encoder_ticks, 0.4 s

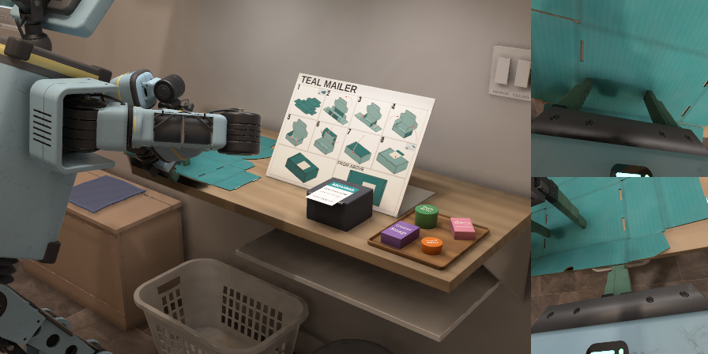R joints 107 36 -107 140 28 -87 108, 410 -95 23, 62 15 -77, 10 -99 -11, 0. L joints 98 14 -75 86 70 -98 67, 523 35 15, 1 0 -100, -1 -100 0, 92. Torso joints 401. Base. Camera -672 -1470 738, 67 64 -38, 68 -73 -2
3271,2453,832,3646,2362,1062,3280,0,3158,2212,1195,3022,2841,937,2809,92,401,0,0,2048

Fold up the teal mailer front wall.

3331,2504,886,3599,2491,1185,3197,0,3137,2219,1191,3022,2843,955,2807,92,400,0,0,2048
